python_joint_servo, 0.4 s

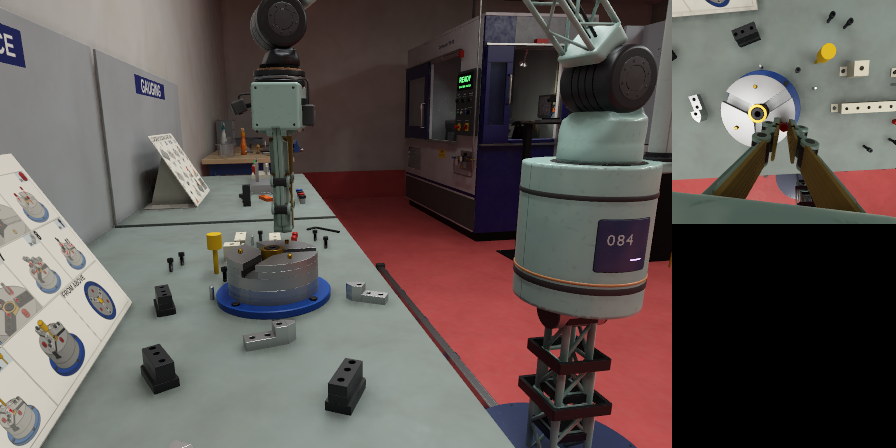R joints 81 40 109 -1 30 21, 140 -726 132, -1 -1 -100, -98 19 1, 15. Torso joints 219. Camera 977 -755 307, -96 15 -22, 15 99 -1
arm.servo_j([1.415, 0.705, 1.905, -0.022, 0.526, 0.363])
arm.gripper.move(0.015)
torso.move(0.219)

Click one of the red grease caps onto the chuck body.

arm.servo_j([1.414, 0.711, 1.905, 0.007, 0.529, 0.339])
arm.gripper.move(0.008)
